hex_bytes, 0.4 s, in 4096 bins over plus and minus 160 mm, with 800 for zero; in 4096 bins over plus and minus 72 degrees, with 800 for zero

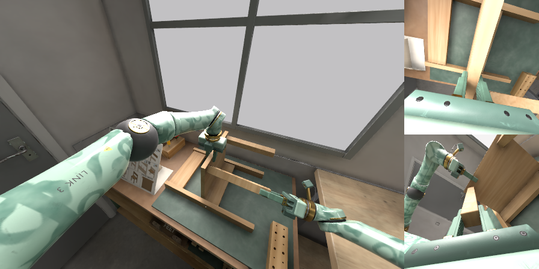R 228 474 281, -89 -1 46, 32 71 63, 32. L 43 459 439, 0 100 0, 89 0 -46, 20. Base. Head 3 36. Camera 734, 0 59 81, 100 0 0

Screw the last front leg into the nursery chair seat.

7FE8028017FF8017F9756800800800800800800FFF800800800800800
